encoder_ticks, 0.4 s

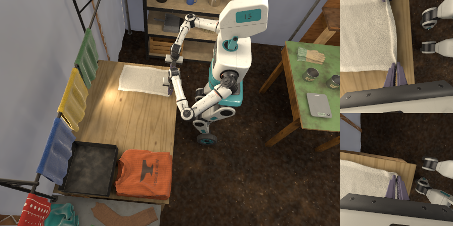R joints 76 25 -88 104 74 -89 -14, 422 -63 825, 5 0 -100, -100 -5 -5, 7. L joints 56 36 -64 113 -117 102 -19, 413 145 824, 5 0 -100, -100 -6 -5, 6. Torso joints 336. Base. Camera 375 1076 2304, 1 -46 -89, -99 -13 6
2913,2335,1048,3233,2889,1041,1887,7,2683,2461,1317,3335,720,3211,1827,6,336,0,0,2048

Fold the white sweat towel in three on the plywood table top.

2947,2327,1082,3197,2965,996,1852,2,2799,2460,1260,3288,840,3205,1833,7,336,0,0,2048
